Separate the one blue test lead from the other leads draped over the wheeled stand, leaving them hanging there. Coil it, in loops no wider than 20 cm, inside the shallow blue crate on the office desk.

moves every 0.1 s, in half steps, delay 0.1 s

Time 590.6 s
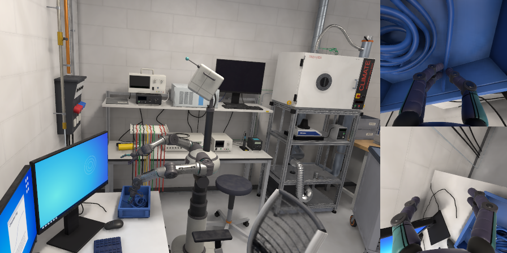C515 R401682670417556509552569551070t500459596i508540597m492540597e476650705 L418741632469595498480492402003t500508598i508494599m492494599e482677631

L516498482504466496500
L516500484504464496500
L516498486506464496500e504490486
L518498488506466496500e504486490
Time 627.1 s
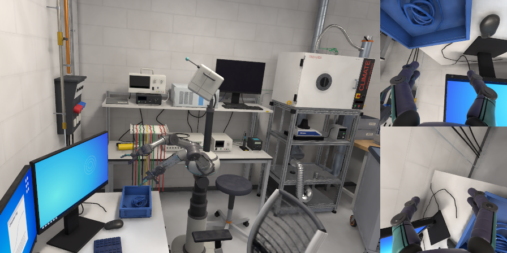C515 R401682670417556509552569551070t500459596i508540597m492540597e476650705 L439697621431571516478501403070t500541596i508460597m492460597e513635609

hold
hold
hold
hold
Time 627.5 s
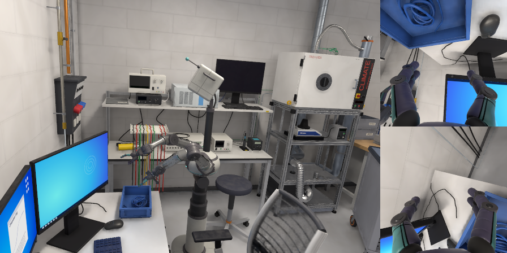C515 R401682670417556509552569551070t500459596i508540597m492540597e476650705 L439697621431571516478501403070t500541596i508460597m492460597e513635609

done
